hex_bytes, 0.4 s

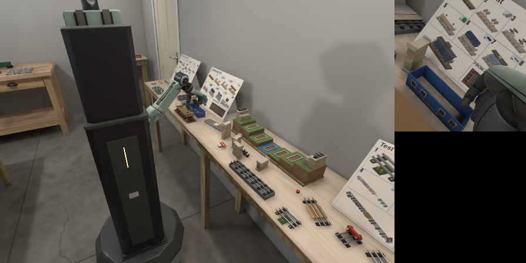R -35 604 1404, -7 99 9, 76 0 65, 42, tips 19 14 144, 20 99 145, 8 52 89, -13 48 79. Base. Camera 692, -1 50 87, 100 1 0

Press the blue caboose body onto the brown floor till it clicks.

7D38927E7782A1EA70A1F8008008007F28017FF800800800800800800800800800
